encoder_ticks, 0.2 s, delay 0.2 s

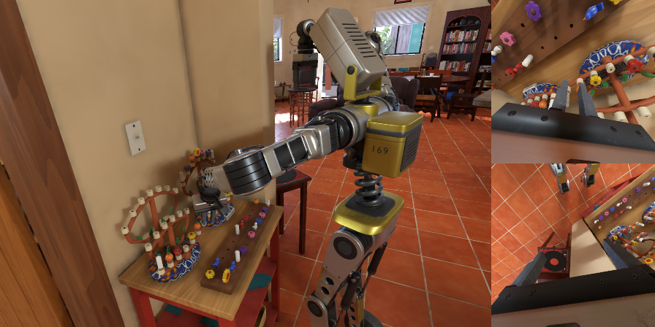R joints 151 27 -108 93 -36 101 -118, 327 -97 1329, 0 0 -100, 0 100 0, 110. L joints 80 95 -105 115 75 -48 5, 364 430 914, 33 -6 -94, 33 94 6, 20. Torso joints 476. Base. Camera -334 864 1456, 68 -62 -38, -69 -72 -6
3770,2354,818,3106,1638,3194,709,110,2954,3128,857,3352,2897,1501,2102,20,476,0,0,2048

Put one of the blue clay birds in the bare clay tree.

3771,2353,818,3104,1638,3196,708,110,2909,3208,839,3351,2978,1516,1616,20,476,0,0,2048
